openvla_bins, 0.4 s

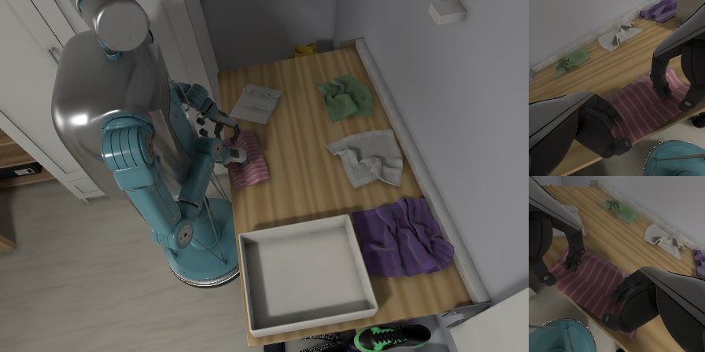R -116 -43 1332, -19 38 90, 95 -14 26, 28, tips 15 25 125, 21 68 126, 4 68 126. L -146 -135 1393, -6 76 65, -95 15 -26, 29, tips 15 -25 124, 21 -69 125, 4 -69 125. Base. Camera 1915, -11 -54 -84

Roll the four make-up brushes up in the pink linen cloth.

145 139 123 116 157 111 37 128 133 127 128 125 128 128 126 127 139 120 136 156 148 117 47 128 125 127 128 130 128 128 129 128 128 128 128
